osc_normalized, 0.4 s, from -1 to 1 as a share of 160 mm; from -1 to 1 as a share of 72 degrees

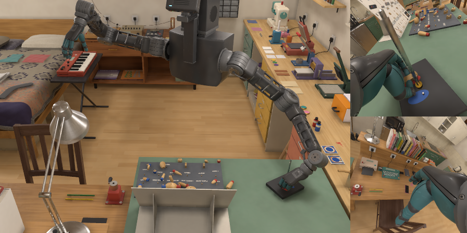R 478 -434 609, 0 0 -100, 100 0 0, 96, tips 15 -12 123, 21 106 124, 4 106 125, -13 107 122. L 234 629 31, -12 -22 -97, -84 54 -2, 7, tips 17 -29 107, 19 -56 109, 6 -44 65, -10 -42 57. Base. Camera 1553 795 1186, -73 -45 -52, -52 85 0

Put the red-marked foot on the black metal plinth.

[0.000, 0.000, 0.000, 0.000, 0.000, 0.000, -1.00, 0.000, 0.000, 0.000, 0.000, 0.000, 0.000, 0.000, 0.000, 0.000, 0.000, 0.000, 0.000, 0.005, 0.000, -0.028, 0.019, 0.005, 0.007, 1.00, 0.000, 0.000, 0.000, 0.000, 0.000, 0.000, 0.000, 0.000, 0.000, 0.000, 0.000, 0.000, 0.000, 0.000, 0.000]
